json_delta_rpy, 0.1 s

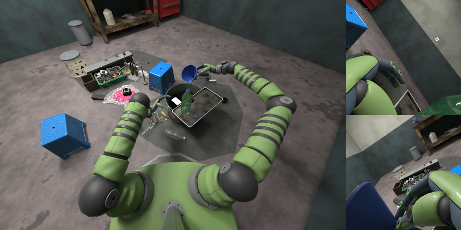R 723 -216 657, -31 85 -43, 92 39 10, 13, tips 15 28 147, 22 55 144, 5 56 144. L 704 -30 406, -5 -100 -3, -100 5 -3, 115, tips 15 24 142, 23 -106 144, 6 -106 143. Camera 45 -7 1188, 56 -4 -83, -8 -100 0

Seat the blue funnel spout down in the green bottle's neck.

{"right": {"position": {"x": -2.9, "y": 6.4, "z": -4.2}, "rotation": {"roll": 2.5, "pitch": 3.5, "yaw": -0.6}, "grip": 0.00}, "left": {"grip": 0.98}}
